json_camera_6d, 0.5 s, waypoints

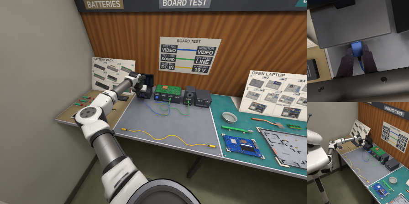R -95 -58 845, 10 44 89, 97 15 -18, 19. Base. Camera 557, 0 -76 -65
{"arm": {"position": [-0.095, -0.058, 0.845], "rotation": [0.219, -0.886, 0.408, 0.971, 0.155, -0.183], "gripper": 0.019}, "base": [0.000, 0.000, 0.000]}

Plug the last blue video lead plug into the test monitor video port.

{"arm": {"position": [-0.094, -0.059, 0.845], "rotation": [0.222, -0.887, 0.405, 0.969, 0.154, -0.195], "gripper": 0.032}, "base": [-0.001, 0.000, 0.000]}
